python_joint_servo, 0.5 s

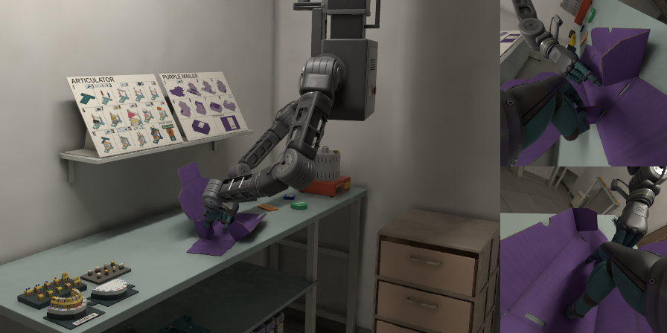R joints 50 17 -101 71 81 -24 -51, 431 50 14, 17 2 -98, -9 100 0, 68, tips 15 -10 123, 16 103 125, 6 44 74, -10 40 66. L joints 2 36 -32 89 -101 36 80, 465 178 49, 48 -9 -87, -2 99 -11, 0, tips 16 -37 105, 19 -51 108, 7 -45 62, -10 -43 56. Torso joints 589. Base. Camera -300 1972 671, 31 -93 -20, -95 -32 0
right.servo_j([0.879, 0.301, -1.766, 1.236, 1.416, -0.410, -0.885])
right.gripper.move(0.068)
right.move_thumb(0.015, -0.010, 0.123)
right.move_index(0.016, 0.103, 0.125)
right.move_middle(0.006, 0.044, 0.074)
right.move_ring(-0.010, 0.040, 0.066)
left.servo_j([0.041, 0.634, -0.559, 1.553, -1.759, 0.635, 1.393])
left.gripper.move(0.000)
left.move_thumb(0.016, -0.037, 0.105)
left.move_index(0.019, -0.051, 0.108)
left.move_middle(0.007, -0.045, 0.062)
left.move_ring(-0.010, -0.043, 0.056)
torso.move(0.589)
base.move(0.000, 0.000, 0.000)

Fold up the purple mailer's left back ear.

right.servo_j([0.868, 0.295, -1.778, 1.218, 1.400, -0.408, -0.872])
right.gripper.move(0.053)
right.move_thumb(0.019, -0.008, 0.122)
right.move_index(0.016, 0.092, 0.127)
right.move_middle(0.007, 0.044, 0.075)
right.move_ring(-0.010, 0.040, 0.067)
left.servo_j([0.014, 0.629, -0.558, 1.549, -1.748, 0.605, 1.352])
left.move_thumb(0.019, -0.049, 0.099)
left.move_index(0.022, -0.040, 0.100)
torso.move(0.587)
